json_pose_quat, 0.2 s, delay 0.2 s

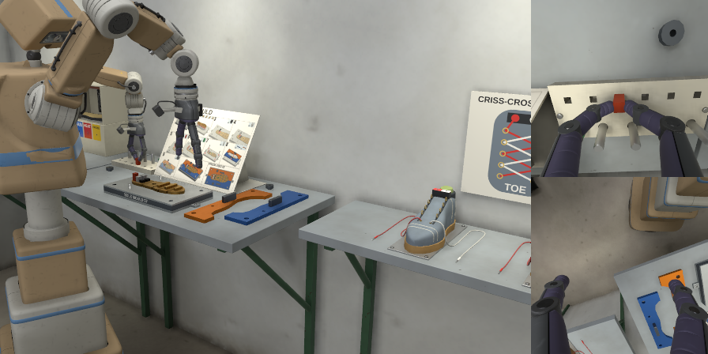R 327 -343 255, 0 0 -100, 0 100 0, 126, tips 0 -74 146, 0 74 147. L 421 517 51, 0 1 -100, -40 91 0, 9, tips 0 13 145, 0 -13 146. Base. Camera -139 -1639 593, 45 85 -28, 88 -47 0
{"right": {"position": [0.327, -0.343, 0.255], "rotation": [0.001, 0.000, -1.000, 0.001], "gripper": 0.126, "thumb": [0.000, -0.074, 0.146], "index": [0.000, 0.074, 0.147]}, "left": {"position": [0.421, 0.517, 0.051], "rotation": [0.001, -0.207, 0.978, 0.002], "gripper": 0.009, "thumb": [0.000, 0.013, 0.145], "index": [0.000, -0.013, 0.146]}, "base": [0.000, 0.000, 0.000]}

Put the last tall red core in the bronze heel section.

{"left": {"position": [0.410, 0.478, 0.081], "gripper": 0.000, "thumb": [0.000, -0.003, 0.138], "index": [0.000, 0.011, 0.134]}}
